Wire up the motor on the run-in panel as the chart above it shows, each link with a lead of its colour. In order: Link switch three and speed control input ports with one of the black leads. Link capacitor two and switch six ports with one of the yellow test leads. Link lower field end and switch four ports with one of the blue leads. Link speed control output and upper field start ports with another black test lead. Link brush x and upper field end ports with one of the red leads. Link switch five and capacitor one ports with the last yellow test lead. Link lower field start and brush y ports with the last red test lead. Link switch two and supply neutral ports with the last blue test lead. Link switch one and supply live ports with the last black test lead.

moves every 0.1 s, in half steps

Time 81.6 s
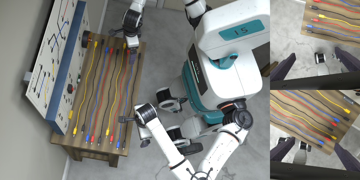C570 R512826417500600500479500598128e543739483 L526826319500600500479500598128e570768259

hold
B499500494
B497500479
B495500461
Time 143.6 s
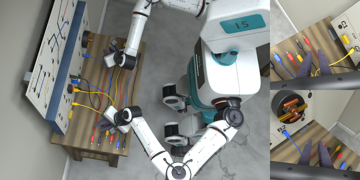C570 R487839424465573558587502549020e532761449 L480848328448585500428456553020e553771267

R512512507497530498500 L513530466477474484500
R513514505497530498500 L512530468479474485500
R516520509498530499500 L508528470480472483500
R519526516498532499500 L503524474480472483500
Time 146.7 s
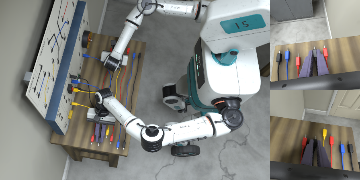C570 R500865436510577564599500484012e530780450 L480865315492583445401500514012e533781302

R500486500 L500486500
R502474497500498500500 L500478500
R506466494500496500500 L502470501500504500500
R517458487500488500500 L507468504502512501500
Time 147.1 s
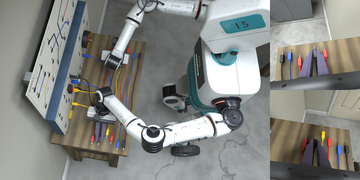C570 R501859435508577564599501487012e530777451 L481860315491583445401500516012e534778301

R526452478499480502500 L512472507502518501500
R533450471498472503500e507448508 L519476511502524501500
R536450470499468502500e510434499 L528480516503530502500
R529456478499466502500e512438500 L541482521503532502500e518466464
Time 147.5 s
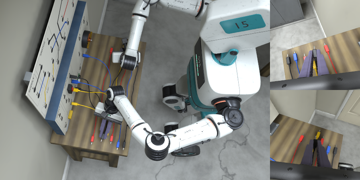C570 R508848429491577563599503510012e531765452 L486855318478584450407497536012e536772293

R518462485499466502500e513454510 L552482526503530502500e516470468
R510468490496466502500e512466519 L560484532502530501500
R507470492496466502500e513468521 L562486533502530501500
R505470496498466503500 L561488538502530501500
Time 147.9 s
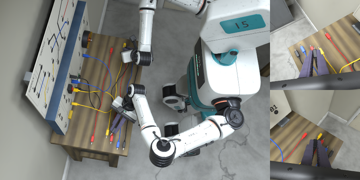C570 R510840427473578556593506536012e534756456 L499851325465584458418495557012e540767287

R502466497498464503500 L557486545503530502500
R497458498498466503500 L545484561503530502500
R493450500498466503500 L534482577502532501500
R489446503498466503500 L524482590502532501500
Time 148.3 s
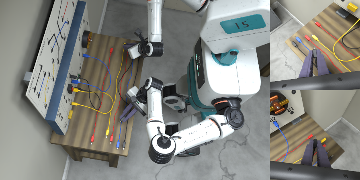C570 R509830426457578545580510560012e539749464 L508847340455584470435492575012e539764289

R487442502498466503500 L520480597503534502500
R487440502498466503500 L519480599503534502500
R487440502498466503500 L518482596503534502500
R486442504498466503500 L516482600503534502500
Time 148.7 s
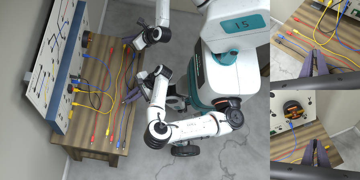C570 R507817427445578530561513579012e548743476 L513843362447584484456490589012e535762301

R486442504500466504500 L513482598505534503500
R479450500500470504500 L500486588503532502500
R469460494498474503500 L480490574503528502500
R456472488499478502500 L456498556503524502500
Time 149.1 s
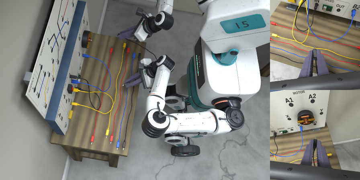C570 R501807426437576516541515590012e556743488 L511840380444583499478487597012e534761311

R449484484499484502500 L435506541503522502500
R444490481499486502500 L423510534503520502500
R440490479499486502500 L419510532503518502500
R442490480499488502500 L418510529503518502500
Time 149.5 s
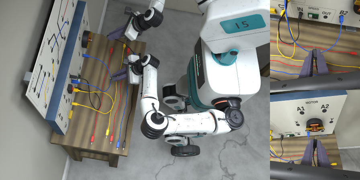C570 R488804422436576509531516594012e555745488 L494842388444582508493485599012e533764311

R442490480498488503500 L418510529502518501500
R440492479498486503500 L418508529502518501500
R441492482499486502500 L419510532503520502500
R446492482499488502500 L422510531502518504500
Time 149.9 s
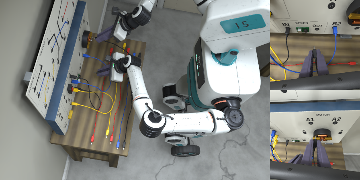C570 R477802418434575503523516596012e552747485 L478844394445582516505484599012e532769313

R450492483499490502500 L429508526502516504500
R461494487499492502500 L447506520503512502500
R475496492499494502500 L467504513502508501500
R489496496 L483500506
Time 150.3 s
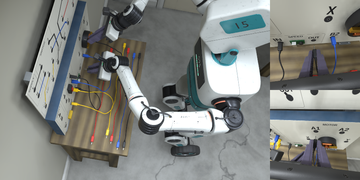C570 R468801415434575498516517597012e549749483 L465846399446581523516483597012e531773317

R498498499
hold
hold
hold
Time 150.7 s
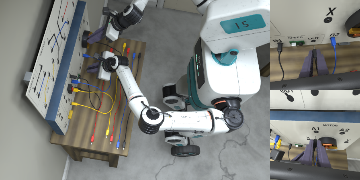C570 R468801415433574498516517597012e549749483 L465846399446581523515483597012e531773317

hold
R492500502 L490502501
R483502502 L482502503
R480502502 L479502504500502500500
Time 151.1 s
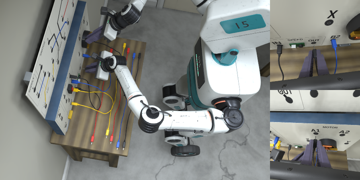C570 R466801416433575498516517597012e548749482 L463846399446581523515483597012e531773318

R482500503500498500500 L480500502
R482498503 L483498502
R480500502 L482498503
R477500503 L475500504
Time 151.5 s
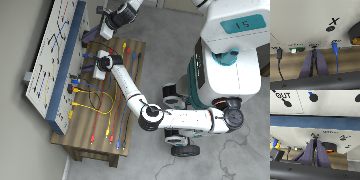C570 R462801416434575497515517597012e547750481 L459846400446581523516483597012e531775320

R475500504501502503500 L472502505501500503500
R469502505500502504500 L469502505501500505500
R464502507499500506500 L460502505502498508500
R468502507 L466502506
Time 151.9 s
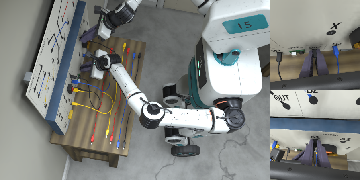C570 R460801416434575497515517597012e546751480 L457846400446581522515484597012e531776323

L467502504
R469502505500502507500 L467502504503500506500
hold
hold
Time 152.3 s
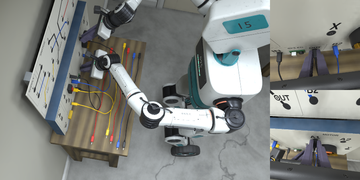C570 R460801416434575498516517597012e546751480 L457846400447582522516484597012e531776323

R482502503499502506500 L480502502503500506500
R493502500e509492505 L493502500502500504500
R502502501498500503500 L502502501e501492491
R505500499 L506502497e501490491
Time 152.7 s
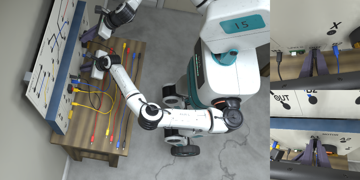C570 R460801416433574497515518597012e547750481 L457846400446581523516483597012e531775321

R506500497 L506502497
R506500497501500498500
hold
hold
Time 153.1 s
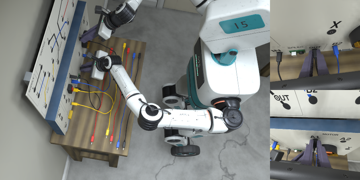C570 R460801416433574497516518597012e547749481 L457846400445580524516482597012e531774321

R504500498501500498510 L504502498499500497511
R501500498501500498508 L501502498
hold
L501500498
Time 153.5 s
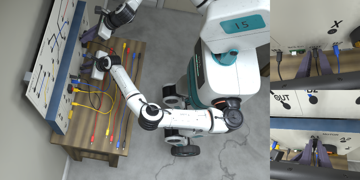C570 R460801416434575498516517597020e547749480 L458846400446581523516483597023e531775321

R504500500 L503498502
R506500501 L506498501
R509496501 L510494499
R513488501 L510486494
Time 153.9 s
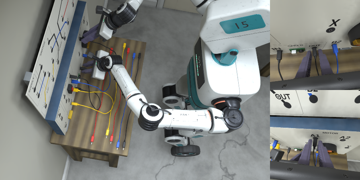C570 R462800416434575497516517597020e547749481 L459845400446581523516483597023e531774320

R522480501 L517474491
R529476503 L522462490
R529478505 L519442488
R528482507 L512424484
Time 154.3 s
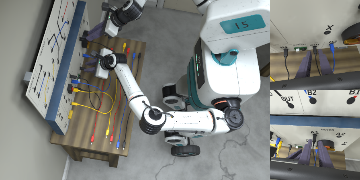C570 R468796417433575498516517597020e550747483 L463834397446581523516483597023e532768316

R523488511 L507408481
R522492513 L505400480
R523496516 L506398478
R527496518500504500500 L510404476498498499500
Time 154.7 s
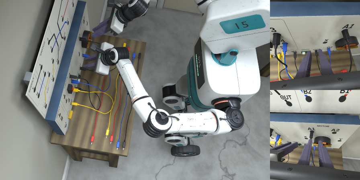C570 R472794420434575497516517597020e554747487 L464815393446581523516482597023e535758310

R537504528499510497500 L519418463498494499500
R549514540499518497500 L536436449498492499500
R560524551500526496500 L552452435498488499500
R570528559501532494500e526496522 L562464425498484499500
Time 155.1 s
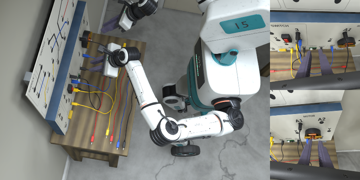C570 R485798430436576508532517593020e559747492 L474799380444581518508484598023e540749301

R572532563501534494500e526496522 L566470423499484497500
R571534562501534494500 L564474422499484497500
R563538555500536493500 L554490423498480496500e537478448
R550544545500536493500 L540510426496476495500
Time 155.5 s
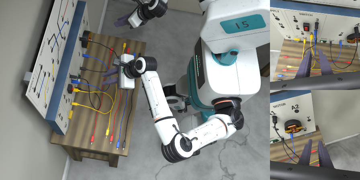C570 R500805443443579524556516582020e563747497 L487795363443582510494484599023e549743287

R531552534501536494500 L520540430496472495500
R516558521501534494500 L500566433495466497500
R506562513501534494500 L489582436495464497500
R504562509501536494500 L485586438496464495500
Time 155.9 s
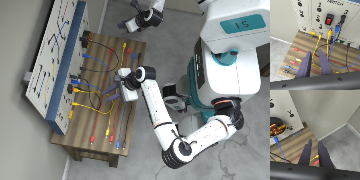C570 R503816447453580536573513567020e557749493 L487807350444583495473487595023e549746283

R504564509500536493500 L485588438496464495500
R504564509500534493500e463516465 L485588438497464498500
R504564509500534496500 L485586438497464498500e483530509
R503562506500534496500 L485586438495464497500
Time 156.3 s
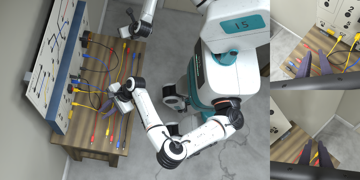C570 R504833449470582549591509541020e548753485 L483829334452584476444491582023e546754284

R502562508499534495500 L484586440495464497500
R502562508499534495500 L484584440497464498500
R500560504500534496500 L483582442497464498500
R494558499500534496500 L483576446495464497500
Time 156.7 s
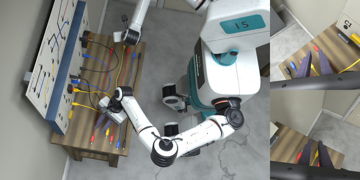C570 R504845450485583554598505518020e541761478 L480845323461584462425495566023e541763287

R481554482500532496500 L480562463497464498500
R467546465500530496500 L476548477497464498500
R456538452500526496500 L473534487497464498500
R454532448499524497500 L475524495497468498500
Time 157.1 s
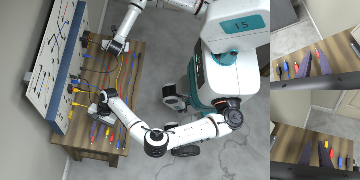C570 R496856442504583556600500492020e533771464 L474857316477583450408499540023e535772296

R464524458498518499500 L481516501497476498500
R476516474498510499500 L488510500498484499500
R486506488499504502500
L497500501
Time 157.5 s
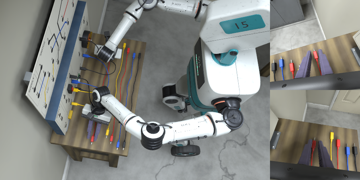C570 R492859437509583555599500484020e530776454 L472859316484583447405500530023e533776303

hold
R499500502500500500500
hold
hold
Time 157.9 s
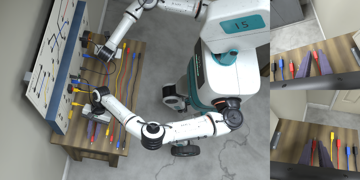C570 R492859437509583555599500484020e530776454 L472859316483583447405500530023e533776303

R500506500 L500506500
R498516499 L500514500
R498522499 L500522500
R500524500 L500526500
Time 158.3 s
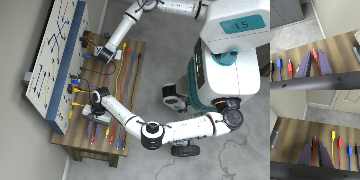C570 R491863437509583555599500484020e530778453 L472863316483583447405500530023e533778304

R500520500 L500520500
R498514499 L498512499
L500506500
R500502500
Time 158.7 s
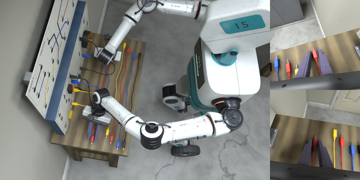C570 R491865437509583555599500484020e530780452 L472865316483583447405500530023e533780304

R502500501500500500480 L500500500500500500477
L500500500
hold
hold
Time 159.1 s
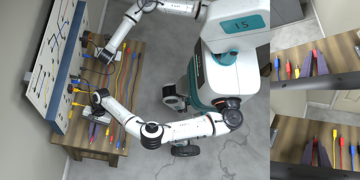C570 R491865437509583555599500484014e530780453 L472865316483583447405500530012e533780304

hold
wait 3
R500494500 L500494500
R500486500 L500486500
R502476501500498500500 L502476501
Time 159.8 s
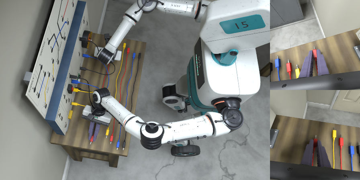C570 R491864437509583555599500485012e530779453 L472864316483583447405500530012e533779304

R507466504500496500500 L504470505502504501500
R521452512500490500500 L509464512502510501500
R537444519500482500500 L518462520503516502500
R550442522500478500500 L530460529505522503500
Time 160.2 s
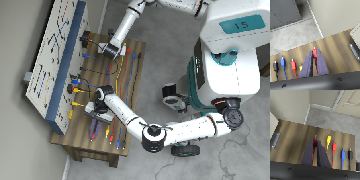C570 R496854439503583556600501493012e532771461 L474857319478584450407498538012e534773300

R557444521501476498500e526446555 L541460533507526504500
R554452515501478498500 L554456527507528504500
R547464507501482498500 L567450520505530503500
R539470497501484498500 L574446515506530501500e540454440
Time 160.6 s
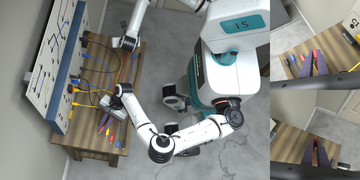C570 R507843442493583555599501511012e538761471 L486846325465585460418492557012e540764288

R535472495501484498500 L575446518508532502500e543458442
R524468495501482498500 L566452529508532502500e537468457
R510464494501478498500 L552458542507532504500e527476474
R498458492500474500500 L537464556507534504500e515480490
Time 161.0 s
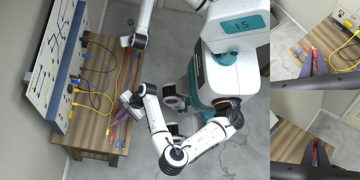C570 R513837441487583554597500523012e540756474 L499836330455585474433487573012e548756278

R487452490500470500500 L525468565507534504500
R482450492501468498500 L519470571508534502500
R480450491500468500500 L521472572508536502500
R480448491500468500500 L521472572509536505500
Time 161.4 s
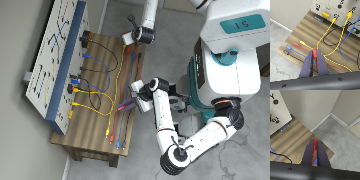C570 R509825439473583549588500548012e544751477 L505828347447585494458480588012e549753279

R482448492500466500500 L519470571509534505500
R482450492500466500500 L519470571509534505500
R480450491500468500500 L519470571509534505500e501492503
R480450491500468500500 L519472571509536505500e501490505
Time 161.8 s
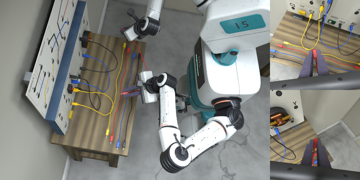C570 R505814437462583540572500569012e550747482 L510822363444582513483473595012e549752280

R480450491500468500500 L515472569509534505500
R475458495500470500500 L500478564507528504500
R470470496500472500500 L479486560505522503500
R462482498500476500500 L454496555503514502500
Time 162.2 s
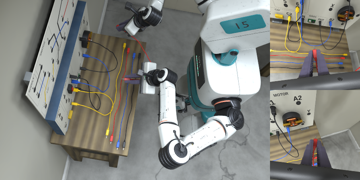C570 R500804436453583530554500584012e554745487 L510817377447579529505468595012e547751283

R455490502501480503500 L437504549503508502500
R452496502499480502500 L430506545502504501500
R454496503500480500500 L427508543502504501500
R454496503500480500500e504506509 L426508545502504501500e478512543
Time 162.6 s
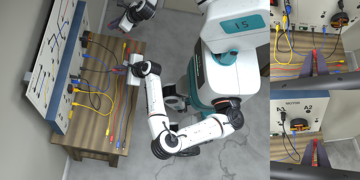C570 R490803436449583522540500591012e555748489 L495818388448579533510467594012e541755292

R454496503500480500500e505504507 L424508544502504501500
R454496503499482502500 L424508544
R454496503499482502500 L425508542502502501500
R455496502500482500500 L428506541502504504500
